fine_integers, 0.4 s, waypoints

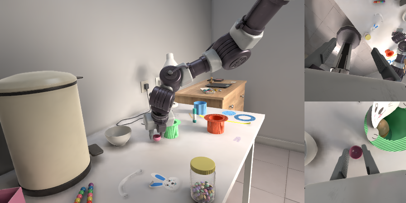R 428 -525 21, 15 -49 -86, -96 -29 0, 36. L 373 -58 500, 0 0 -100, 0 -100 0, 104. Camera 396 190 373, 5 -96 -26, -100 -4 -7
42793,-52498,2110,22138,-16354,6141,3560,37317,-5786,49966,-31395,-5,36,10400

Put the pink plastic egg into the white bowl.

44922,-51968,9792,23505,-14872,6509,3490,37313,-5780,49971,-31406,-5,18,10400
